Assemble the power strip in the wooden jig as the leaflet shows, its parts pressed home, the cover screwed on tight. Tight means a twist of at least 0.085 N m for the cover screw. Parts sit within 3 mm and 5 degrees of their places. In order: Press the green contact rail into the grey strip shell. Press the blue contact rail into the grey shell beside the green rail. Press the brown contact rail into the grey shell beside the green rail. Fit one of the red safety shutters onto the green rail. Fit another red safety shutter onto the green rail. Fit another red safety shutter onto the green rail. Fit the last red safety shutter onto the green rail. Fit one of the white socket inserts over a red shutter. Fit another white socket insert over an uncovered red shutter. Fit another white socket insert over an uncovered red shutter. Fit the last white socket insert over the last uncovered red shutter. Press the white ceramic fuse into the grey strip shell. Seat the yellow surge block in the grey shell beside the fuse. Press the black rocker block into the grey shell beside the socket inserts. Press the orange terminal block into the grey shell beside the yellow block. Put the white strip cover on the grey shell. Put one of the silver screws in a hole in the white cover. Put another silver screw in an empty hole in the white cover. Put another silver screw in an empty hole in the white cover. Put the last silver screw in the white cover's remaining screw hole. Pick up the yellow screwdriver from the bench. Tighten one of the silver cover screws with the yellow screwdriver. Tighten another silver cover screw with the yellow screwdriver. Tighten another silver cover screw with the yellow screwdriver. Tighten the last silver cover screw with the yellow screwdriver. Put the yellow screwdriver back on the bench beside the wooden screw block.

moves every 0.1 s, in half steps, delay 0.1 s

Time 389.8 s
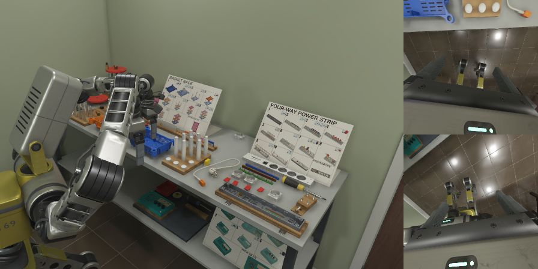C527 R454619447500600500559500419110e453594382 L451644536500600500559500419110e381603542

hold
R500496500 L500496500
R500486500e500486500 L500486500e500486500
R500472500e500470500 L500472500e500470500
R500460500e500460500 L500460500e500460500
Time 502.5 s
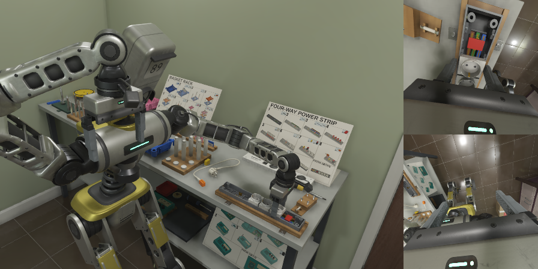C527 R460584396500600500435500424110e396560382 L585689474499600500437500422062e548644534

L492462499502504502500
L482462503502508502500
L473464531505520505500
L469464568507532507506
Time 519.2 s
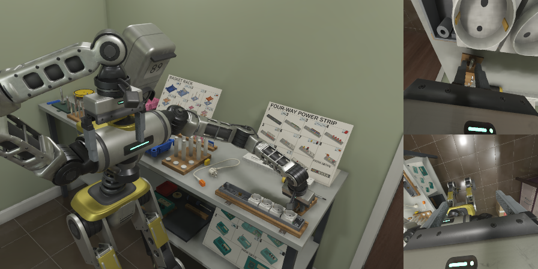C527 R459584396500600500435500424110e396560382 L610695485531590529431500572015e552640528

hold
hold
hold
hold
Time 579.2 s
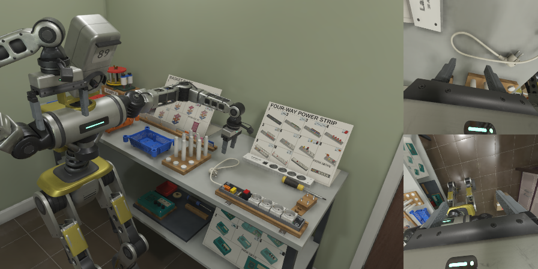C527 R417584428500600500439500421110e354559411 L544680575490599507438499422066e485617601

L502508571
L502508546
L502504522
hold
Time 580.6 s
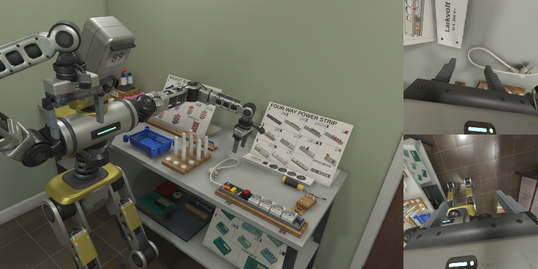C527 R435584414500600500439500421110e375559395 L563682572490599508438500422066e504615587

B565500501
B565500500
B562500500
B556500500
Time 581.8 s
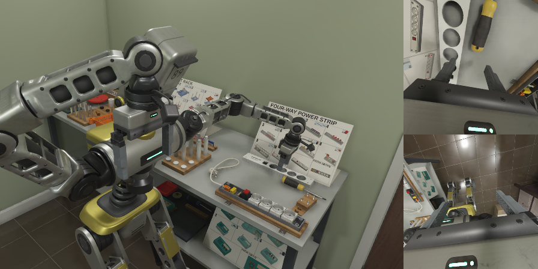C527 R476584382500600500439500421110e413559365 L604682540490599508438500421066e542615557

hold
hold
hold
L500500512
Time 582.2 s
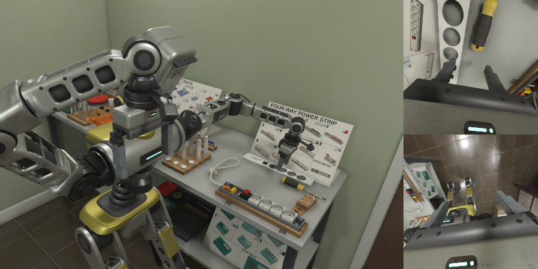C527 R476584382500600500439500421110e413559365 L604682540490599508438500421066e542615557

L499502529503500504500
L496502549505500507500
L494502562508498511500
L495504568510498510500
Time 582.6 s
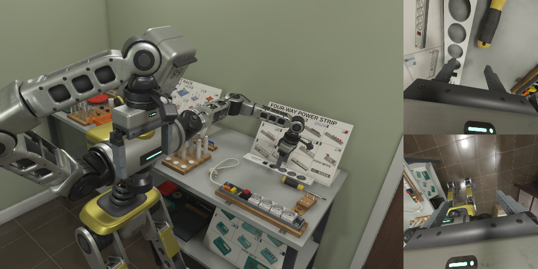C527 R477584382500600500439500421110e413559365 L604682548486598510438500421066e542615557

L497506563508500511500
L498506549505500507500
L497506531
L498506514
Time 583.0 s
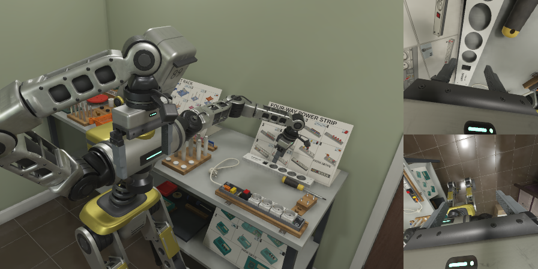C527 R477584382500600500439500421110e413559365 L603683560480597515439499421066e543617556

L501502506502500500500
hold
hold
hold
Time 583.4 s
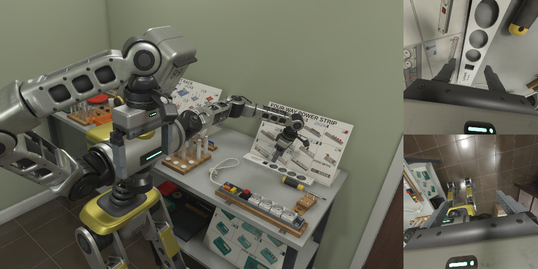C527 R477584382500600500439500421110e413559365 L603684561480597516439500421066e543617556

L500500500500500500460
L500500500500500500460
L500500500500500500460
L500500500500500500463
hold
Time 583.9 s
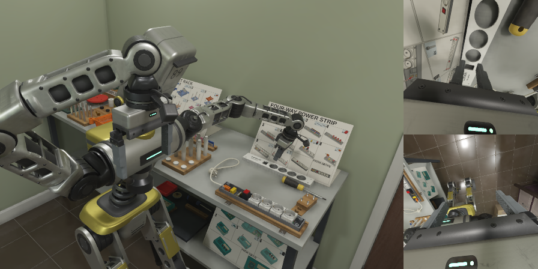C527 R477584382500600500439500421110e413559365 L603684561480597516439500421026e543617556

hold
hold
hold
L498508500
L492522501500502500500
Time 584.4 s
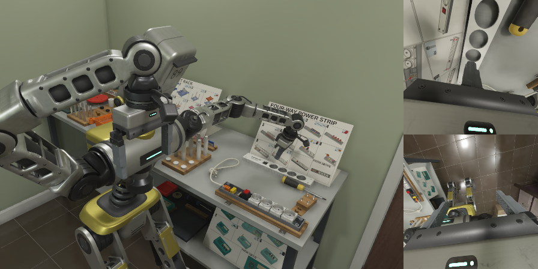C527 R477584382500600500439500421110e413559365 L603684561480597516439500421000e543617556

L490536502
L490546502500502500500
L492546501
L496536501500502500500
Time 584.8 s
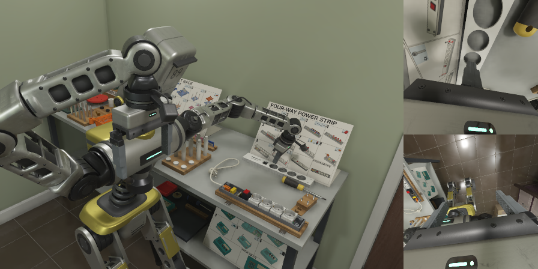C527 R477584382500600500439500421110e413559365 L601692561480597516438500422000e543618556

L500522500
hold
L497502496
L492500489
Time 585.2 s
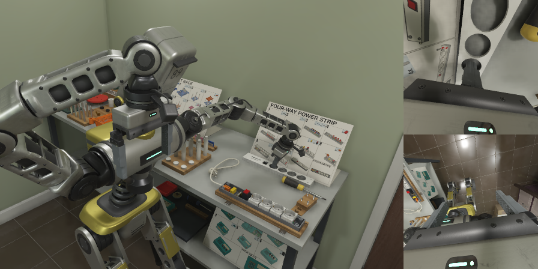C527 R477584382500600500439500421110e413559365 L601696561480597516437500422000e544619555

L487500484
L485500482
L489500486
L495500493
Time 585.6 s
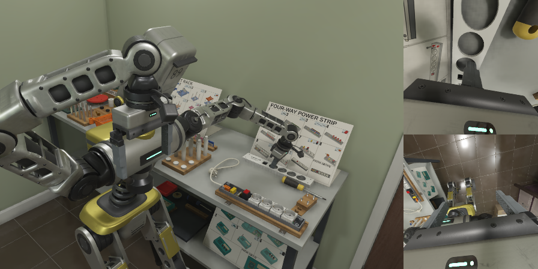C527 R477584382500600500439500421110e413559365 L598696558480597516437500422000e542617557

hold
hold
L502492502500500500510
L505478503500500500507
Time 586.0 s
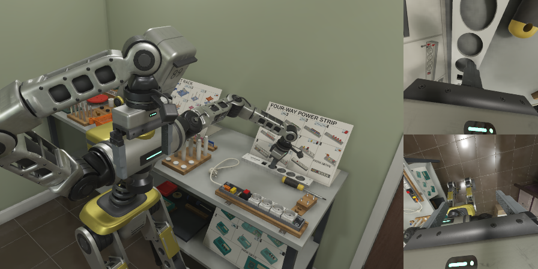C527 R477584382500600500439500421110e413559365 L598696558480597516437500422000e542616557

L511464502500500500538
L518452499
L521452494500500500540
L517464495500500500540
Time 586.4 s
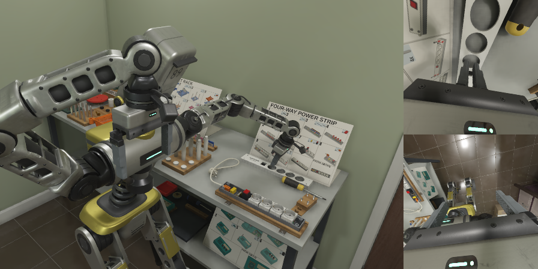C527 R477584382500600500439500421110e413559365 L601688558480597516437500422010e542616556

L510480496500500500540
L504492497500500500536
hold
hold
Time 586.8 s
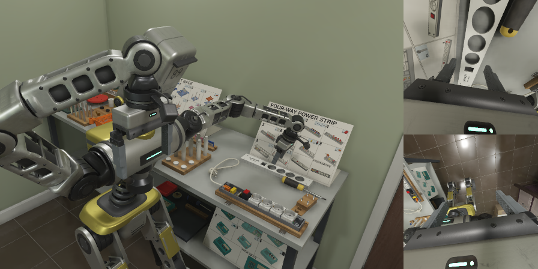C527 R477584382500600500439500421110e413559365 L602684557480597516437500422073e543617556

hold
hold
L498514500
L498528500
L496544499500498502500
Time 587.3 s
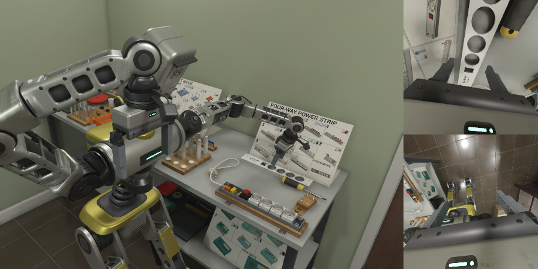C527 R477584382500600500439500421110e413559365 L602687557480597516437500422073e543617556

L495550497
L495544497
L498528500
L500514500
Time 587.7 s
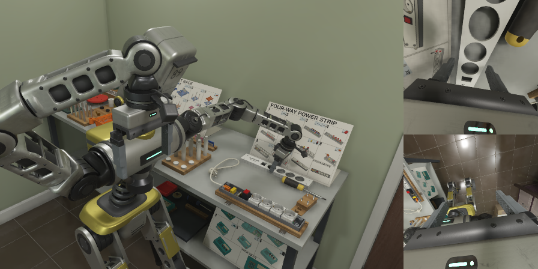C527 R477584382500600500439500421110e413559365 L601696557479596516438500422073e545620554

hold
hold
L500500500500500498460
L500500500500500500460
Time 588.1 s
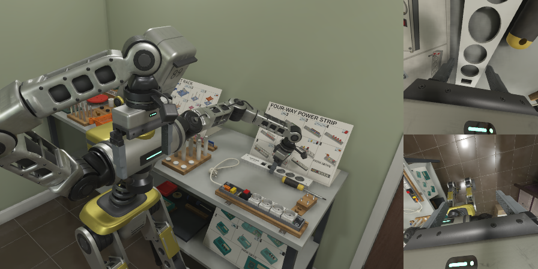C527 R477584382500600500439500421110e413559365 L601696556480597516438500422059e545620554

L500500500500500500460
L500500500500500500490
L500500500500500500490
L500500500500500500490
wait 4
L500486500
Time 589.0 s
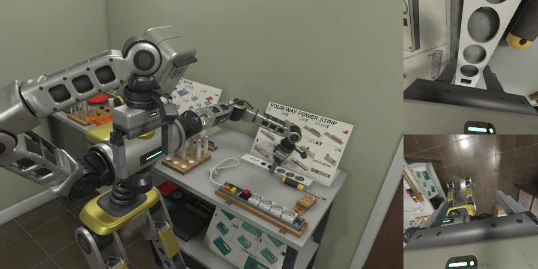C527 R477584382500600500439500421110e413559365 L601696557480597516438500422060e545620554

L500470500
L500460500
L498456498
L496452489
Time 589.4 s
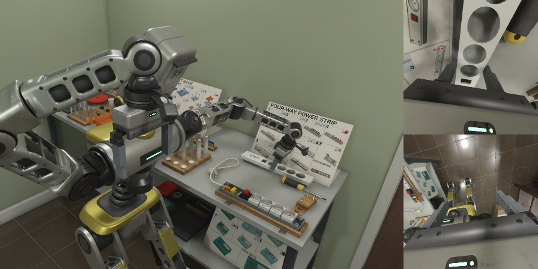C527 R477584382500600500439500421110e413559365 L601690556480597516438500422060e543617556

L489450473
L479456447
L469464422
L464472409
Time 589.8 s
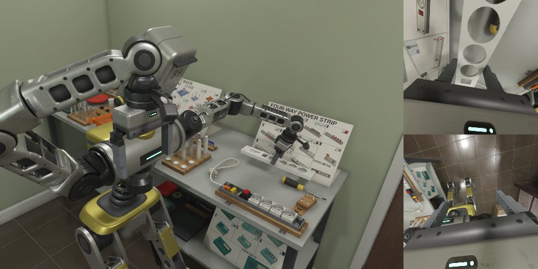C527 R477584382500600500439500421110e413559365 L598680548480597517438500422060e540613558

L461480403498500500500
L461490401
L461496401498500500500
L461500399
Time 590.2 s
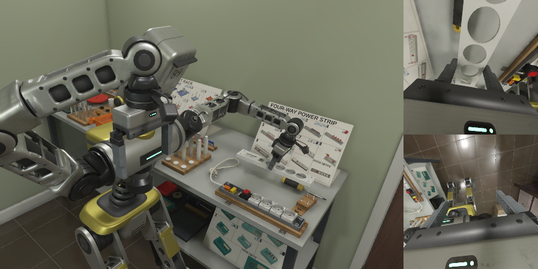C527 R477584382500600500439500421110e413559365 L589676527480597516438500422060e541614558

L461502401
L464504409
L470506420
L476508441
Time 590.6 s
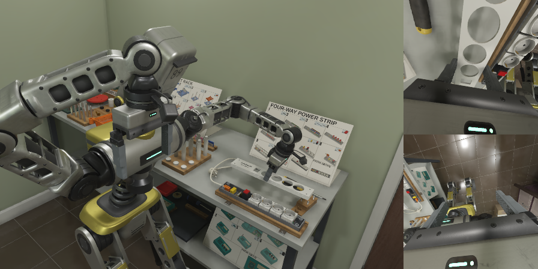C527 R477584382500600500439500421110e413559365 L581677507480597516438500422060e546620553

L483506460
L493504481
hold
L500500500
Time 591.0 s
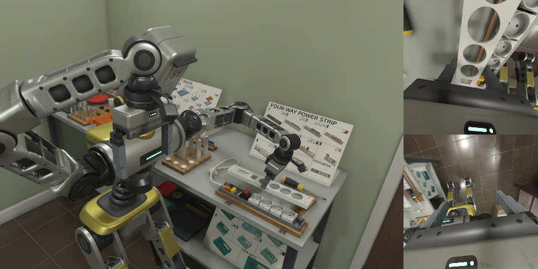C527 R477584382500600500439500421110e413559365 L578678499480597516438500422060e548622551

hold
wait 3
L494500491
L486502480
L481504469e510504490
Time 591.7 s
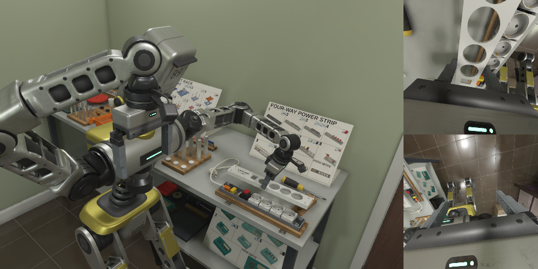C527 R477584382500600500439500421110e413559365 L577678498480597516438500422060e549623550

L477506461500502498500
L475506458
L475506460
L481504469
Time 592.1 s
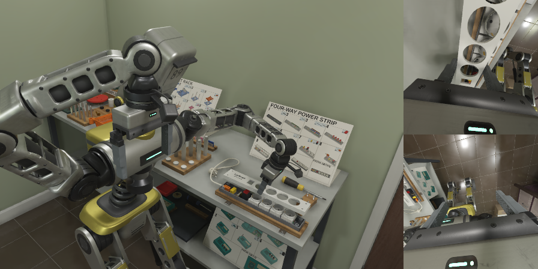C527 R477584382500600500439500421110e413560365 L572679490481597516437500422060e552625546

L488502478
L494502489
hold
hold
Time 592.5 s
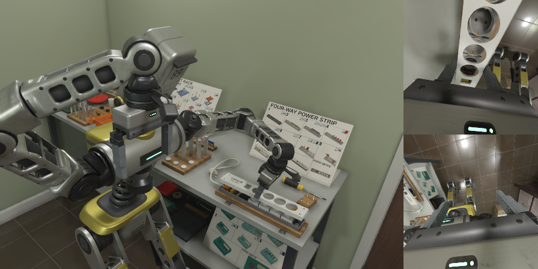C527 R477584382500600500439500421110e413560365 L569680486481597516437500422060e553627544

hold
hold
L502512502496500503500
L503526504495502505500
L501526504497502505500
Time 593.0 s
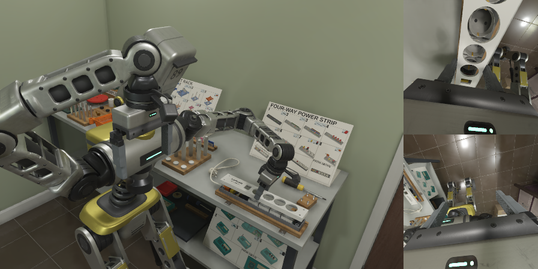C527 R477584382500600500439500421110e413560365 L570683486479597514437497423060e552627545

L500516500498500502500
L499508496
L499504492502500498500
L499504496503500495500
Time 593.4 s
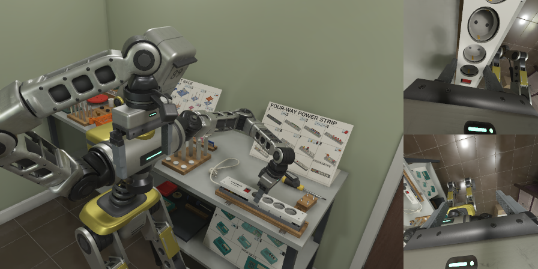C527 R477584382500600500439500421110e413560365 L569685486478597514437497423060e553628544

L502506498503500495500
L496504503
L495504505
L498506502
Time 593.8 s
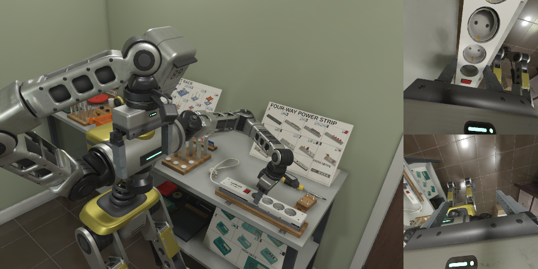C527 R477584382500600500439500421110e413560365 L569686486480597515437499423060e553628544

L504504499
L502506500
L500506500
hold
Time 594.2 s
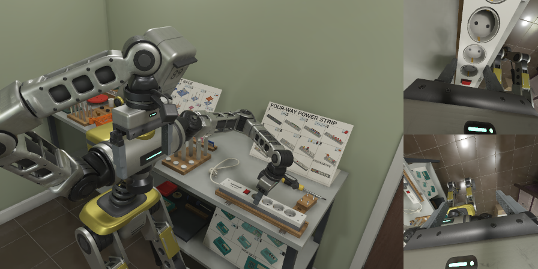C527 R477584382500600500439500421110e413560365 L569687486480597516437499423060e553629544

L500502500500500498500
hold
hold
L500502500500500500510
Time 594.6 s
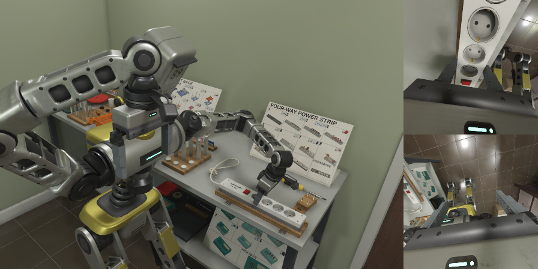C527 R477584382500600500439500421110e413560365 L569688486480597516437500423060e553629544

hold
hold
hold
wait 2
L500484500
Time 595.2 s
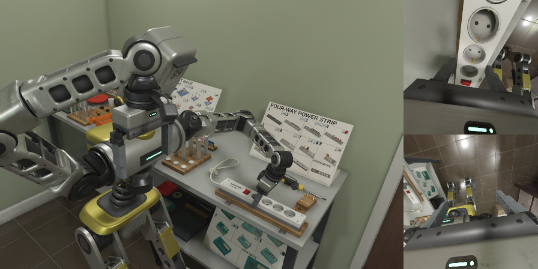C527 R477584382500600500439500421110e413560365 L569688486480597516437500423070e553629544

L504468501498500498500
L524456508497502496500
L547454516495504495460
L575464524492504491460
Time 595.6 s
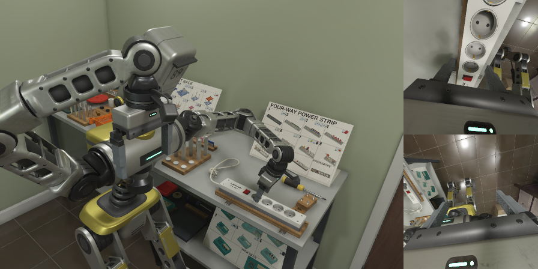C527 R477584382500600500439500421110e413560365 L573681487482597515436500423067e553626545

L597476532490506488466
L607488535490508488500
L610494536490508488500
L607502535490508488500
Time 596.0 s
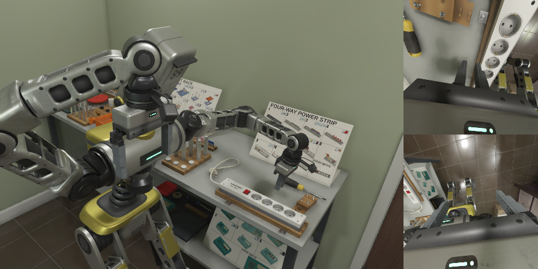C527 R477584382500600500439500421110e413560365 L594676494490599508432499426018e553625544

L607506535490506488500
L603510531492506489500
L590512529494504491500
L569512523497502492500
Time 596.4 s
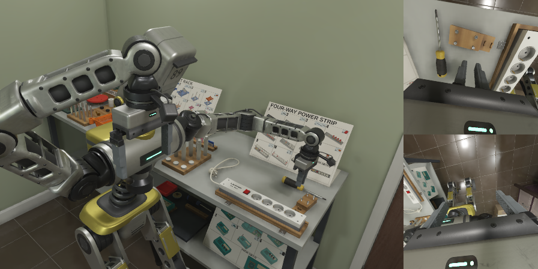C527 R477584382500600500439500421110e413560365 L616677501497600501429499430018e557628538

L545510515
L521506507499502496500
hold
hold
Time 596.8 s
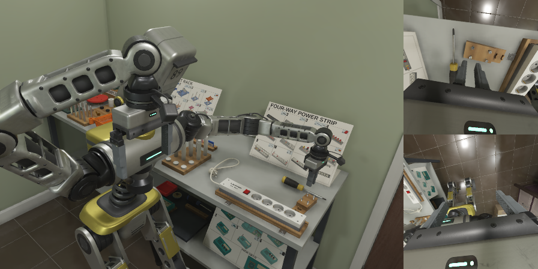C527 R477584382500600500439500421110e413560365 L624679503500600499428500431018e559629535

L500500500
hold
hold
L500514500
L502530498500498502500
